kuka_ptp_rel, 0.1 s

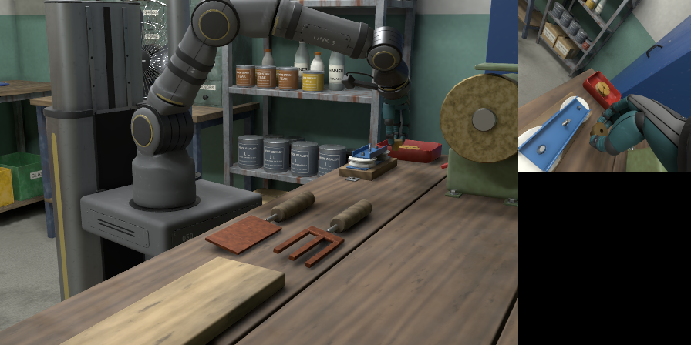R joints -1 27 38 84 20 58 -74, 420 316 71, 1 0 -100, -14 99 0, 20, tips 13 23 104, 18 56 105, 4 57 105. Torso joints 393. Base. Camera 1025 -797 312, -64 73 -25, 75 66 0

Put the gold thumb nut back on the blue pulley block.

PTP_REL {A1 -0.03, A2 0.42, A3 0.59, A4 -1.19, A5 -0.78, A6 3.18, A7 -2.20}
GRIP(5.6)
